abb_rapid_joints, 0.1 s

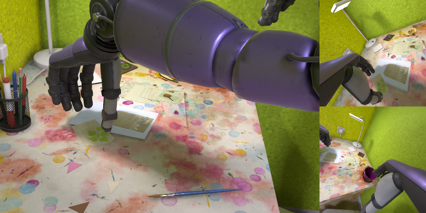R joints -14 4 -56 134 -44 -100 58, 355 -47 259, 2 8 -100, 94 -33 -1, 168, tips 26 -19 216, 37 182 218, 7 183 219, -22 184 213, -49 181 180. L joints 9 33 -21 92 38 -52 -7, 706 400 73, 0 0 -100, -91 41 0, 93, tips 27 -22 218, 37 -141 219, 7 -141 219, -22 -143 213, -48 -146 191. Torso joints 746. Camera 156 1092 591, 41 -77 -49, -86 -50 7
T_ROB_R: MoveAbsJ [-14.2,4.4,-55.5,134.2,-44.1,-100.2,57.9], vmax, fine, tool0;
T_ROB_R: g_MoveTo 168.0;
T_ROB_R: Set_thumb [26.2,-18.5,216.2];
T_ROB_R: Set_index [36.9,182.4,218.3];
T_ROB_R: Set_middle [7.0,183.1,219.3];
T_ROB_R: Set_ring [-21.9,183.8,212.8];
T_ROB_R: Set_little [-49.1,180.7,180.0];
T_ROB_L: MoveAbsJ [9.3,32.9,-21.2,92.0,37.8,-51.7,-7.0], vmax, fine, tool0;
T_ROB_L: g_MoveTo 93.0;
T_ROB_L: Set_thumb [26.5,-22.2,217.7];
T_ROB_L: Set_index [36.6,-141.4,219.5];
T_ROB_L: Set_middle [7.2,-141.4,219.3];
T_ROB_L: Set_ring [-21.8,-142.9,212.7];
T_ROB_L: Set_little [-48.1,-146.2,191.2];
Set_torso [746.3];

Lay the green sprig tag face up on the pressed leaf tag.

T_ROB_R: MoveAbsJ [-14.5,4.1,-55.4,134.5,-44.3,-101.4,57.4], vmax, fine, tool0;
T_ROB_L: MoveAbsJ [8.3,32.4,-21.3,90.1,38.4,-47.7,-9.1], vmax, fine, tool0;
T_ROB_L: g_MoveTo 93.8;
T_ROB_L: Set_thumb [26.6,-21.4,217.7];
T_ROB_L: Set_index [36.5,-141.8,219.5];
T_ROB_L: Set_middle [7.2,-141.6,219.3];
T_ROB_L: Set_ring [-21.8,-142.7,212.7];
